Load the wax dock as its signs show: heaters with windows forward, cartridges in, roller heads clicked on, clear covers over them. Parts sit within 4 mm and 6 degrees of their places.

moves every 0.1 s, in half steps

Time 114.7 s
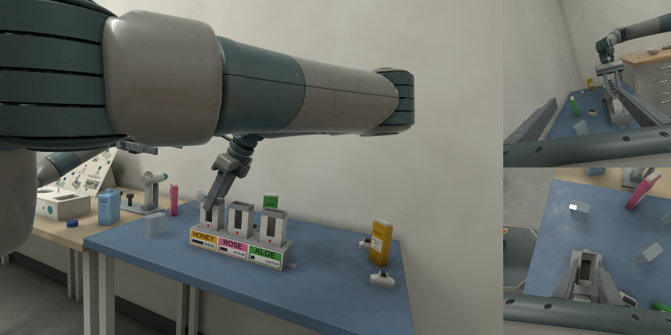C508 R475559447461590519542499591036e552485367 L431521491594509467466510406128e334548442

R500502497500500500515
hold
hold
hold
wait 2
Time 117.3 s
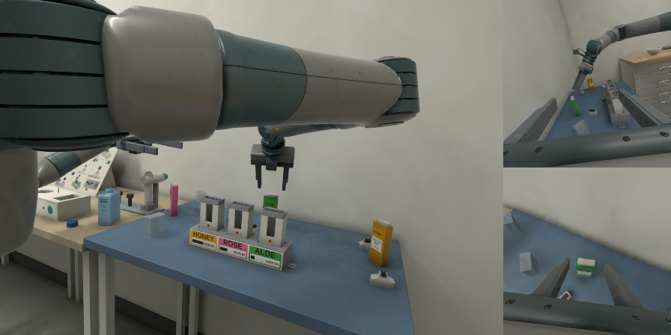C508 R521548485509577564599500487072e552481366 L431521491594509467466510406128e334548442

hold
hold
R499524514e487512523
R500550528499502502500e478526537
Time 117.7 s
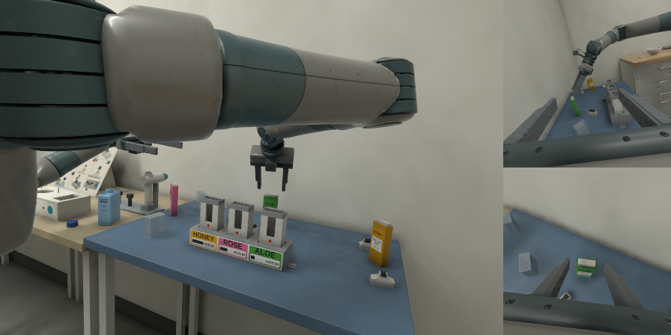C508 R521550486509577564599500486072e552481367 L431521491594509467466510406128e334548442

R501562534e475532541
R502554530500500500500
R502536520
R501522511
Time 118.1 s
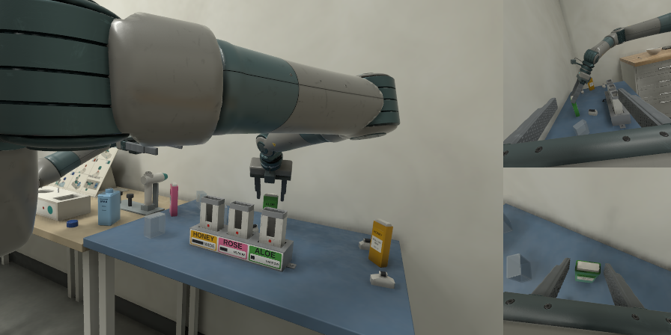C508 R521560492509577563599500486072e549486372 L431521491594509467466510406128e334548442

hold
hold
hold
hold
R500498497500500500469
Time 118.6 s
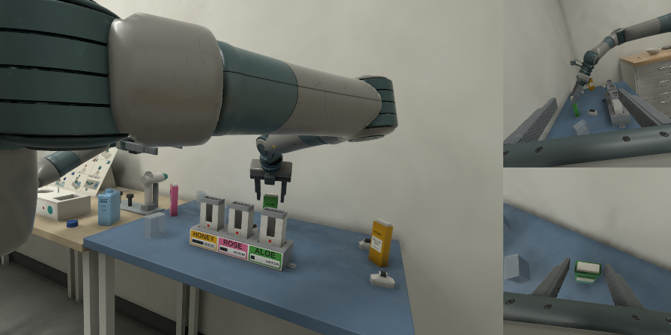C508 R522561492509577563599500486072e548487373 L431521491594509467466510406128e334548442

hold
hold
hold
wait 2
R498474486500502500500
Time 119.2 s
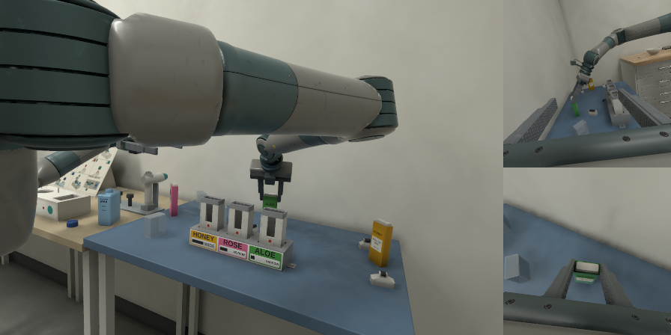C508 R522561492509577563599500486050e548487373 L431521491594509467466510406128e334548442

R498448470
R497422446500506500500
R497414426500508500500e527454453
R497414408500512500500e529450444
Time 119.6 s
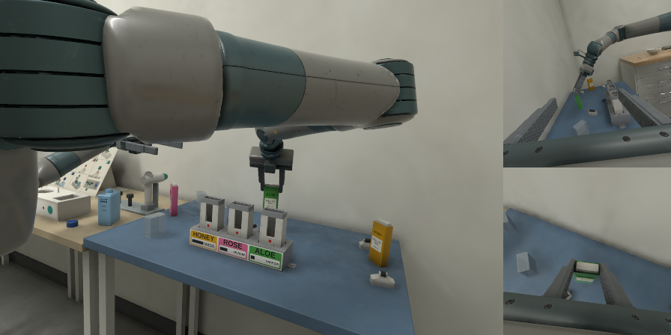C508 R521548483511577563598500482050e552482367 L431521491594508467466510406128e334548442

R497416401500514500500e530450437
R497422395500516500500e528458436
R497424392500516500500e526462436
R496426389500516500500e523466436
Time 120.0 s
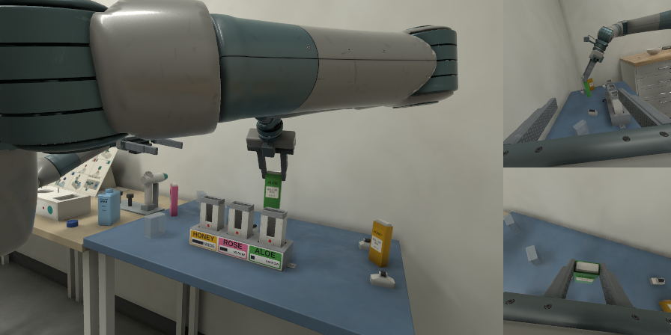C508 R521535464517576562596500473050e558473355 L431521491594508467466510406128e334548442

R497430388499516502500e520468437
R497434385499518502500e518468435
R497438385499516502500e516472436
R496446387500514500500e513474436
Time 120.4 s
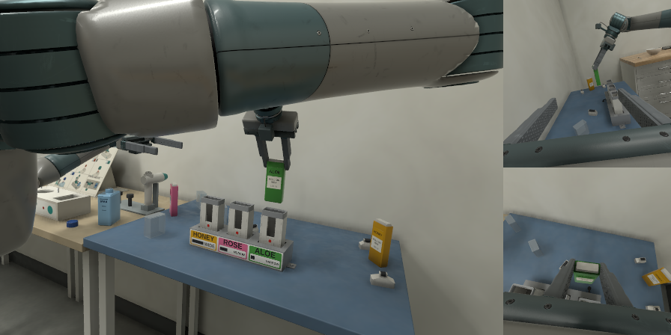C508 R521523444523577560593500464050e561468342 L431521491594508467466510406128e334548442

R495458394498512499500
R496480409498510499500
R497500431
R498508458500504500500
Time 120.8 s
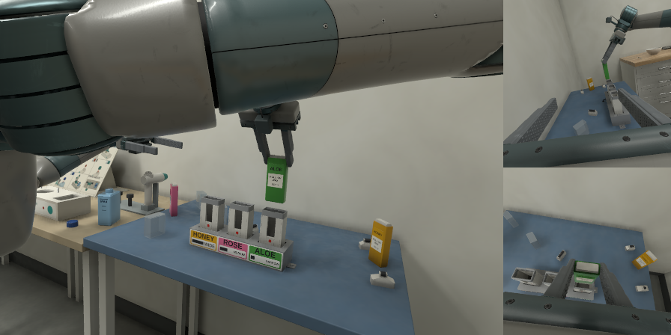C508 R520520430526577559591500459050e564466332 L431521491594509467466510406128e334548442

hold
hold
hold
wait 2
R497508498499500502500
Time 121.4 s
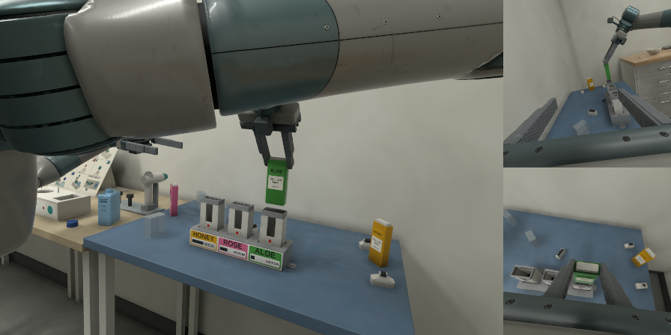C508 R520521428527577558591500458050e564467331 L432521491594509467466510406128e334548442

R497518498
R498524499
R498524499
R498528499
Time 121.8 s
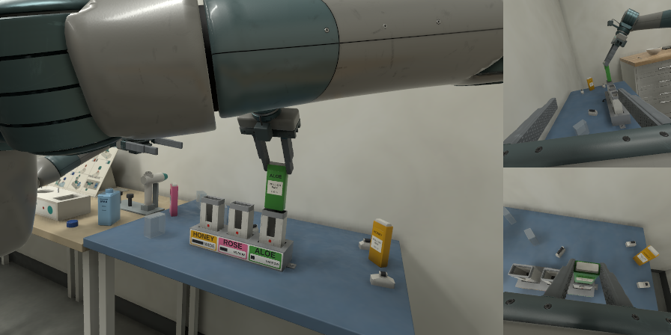C508 R520524428526577558591500458050e564469331 L432521491594509467466510406128e334548442

R497538498
R500556497e502526510
R498574496499500502500e504534511
R500594497e503538512
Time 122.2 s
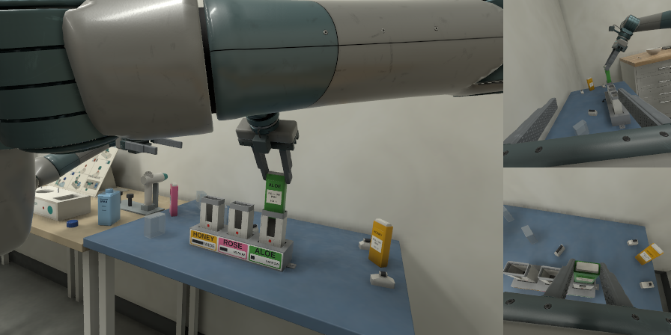C508 R520532428527576559591500458050e565473332 L431521490594508467466510406128e334548442

R500598497
R500594497495500503500
R498582496493500502500
R498562496
